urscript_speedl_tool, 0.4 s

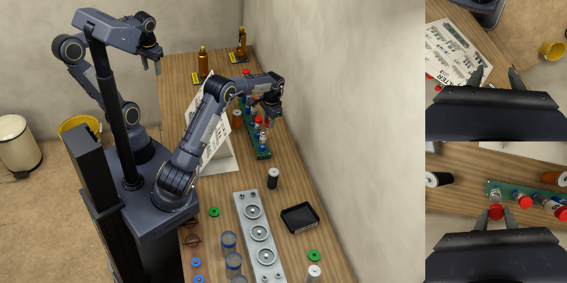R 222 1221 1254, 0 100 0, -43 0 90, 34. L -275 1023 1380, 0 100 0, -83 0 56, 56. Base. Camera 1416, -1 73 68, 100 2 0

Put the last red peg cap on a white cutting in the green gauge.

speedl(in_tool([0.040, 0.001, 0.050, 0.00, -0.02, 0.00]), a=5) # right
rq_move(255) # right
speedl(in_tool([0.000, 0.000, 0.000, 0.00, 0.00, 0.00]), a=5) # left
rq_move(125) # left
set_base([0.000, 0.000, 0.000])
